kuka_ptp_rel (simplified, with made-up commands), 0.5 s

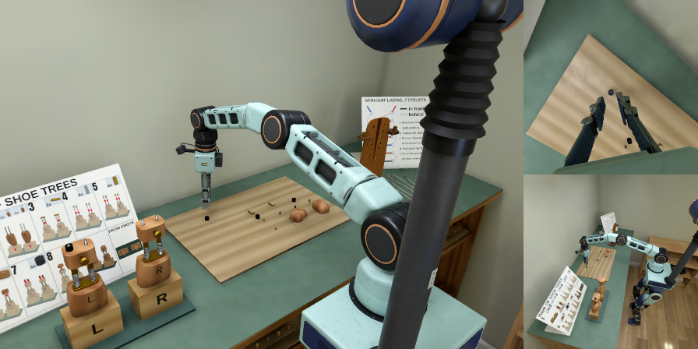R joints 5 72 13 37 -12 72 -50, 726 -4 86, 0 2 -100, 80 -59 -1, 27. Torso joints 437. Base. Camera -309 594 811, 69 -55 -47, -61 -79 3

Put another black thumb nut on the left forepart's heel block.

PTP_REL {A1 3.42, A2 -4.12, A3 0.46, A4 14.07, A5 4.06, A6 -15.54, A7 9.76}
